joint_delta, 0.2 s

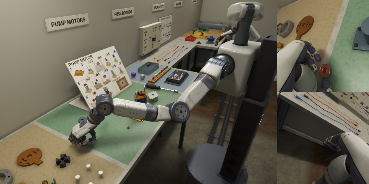R joints -47 65 93 129 93 -98 14, 305 -469 196, 0 0 -100, 100 0 0, 96, tips 15 -12 123, 21 106 124, 4 106 125, -13 107 122, -28 104 102. L joints 4 65 43 55 36 -71 6, 339 875 8, 0 0 -100, -52 -85 0, 26, tips 16 -18 106, 16 -76 108, 6 -44 75, -10 -40 66, -21 -39 60. Torso joints 601. Camera -264 1165 608, 60 -64 -48, -73 -69 0

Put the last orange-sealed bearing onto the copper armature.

L498490499496497513498501t500500500i500500500m500500500r500500500l500500500
